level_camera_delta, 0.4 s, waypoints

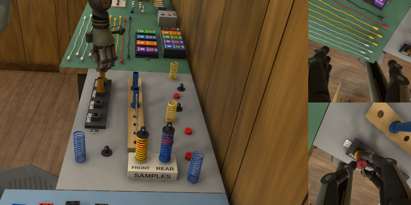R -145 540 1032, 2 100 -3, 68 -4 -73, 17, tips 0 -14 143, 23 9 144, 0 21 147, -23 9 144. L -220 372 1344, 0 100 0, 37 0 -93, 126, tips 0 76 145, 23 -74 147, 0 -74 147, -23 -74 147. Base. Camera 1451, 5 55 83, 100 -8 0

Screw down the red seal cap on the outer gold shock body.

R503501500500605500485t500510496i500498500m500481494r500498500 L500500500500500500500 B500500500
